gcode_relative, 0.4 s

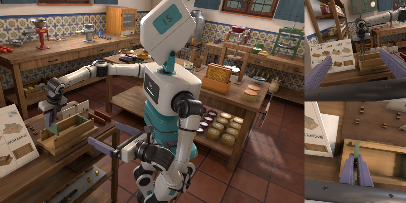R 643 -144 161, 20 -26 -95, -81 -59 -1, 9. L 420 257 349, 56 -82 -9, -82 -57 -2, 128. Base. Camera 539 938 853, -36 -81 -46, -93 35 10

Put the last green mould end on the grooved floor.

T1 G91 G1 X0.2 Y0.3 Z-7.6 A0.0 B0.0 C0.0 S0.3
